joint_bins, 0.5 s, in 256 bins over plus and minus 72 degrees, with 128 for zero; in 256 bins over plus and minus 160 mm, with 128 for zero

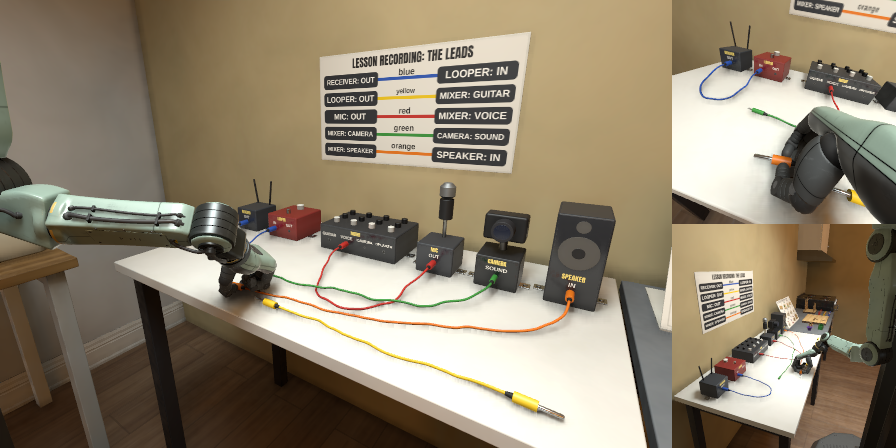R joints 65 -13 97 44 -77 -47, 348 -180 -1, 12 40 -91, 96 -30 0, 2, tips 23 39 128, 24 68 130, 8 52 88, -14 48 79. Torso joints 741. Base. Camera -259 -622 375, 90 31 -30, 32 -95 -1

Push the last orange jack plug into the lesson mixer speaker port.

126 127 143 123 127 148 0 129 130 128 128 127 128 128 128 124 128 127 124 128 128 128 128
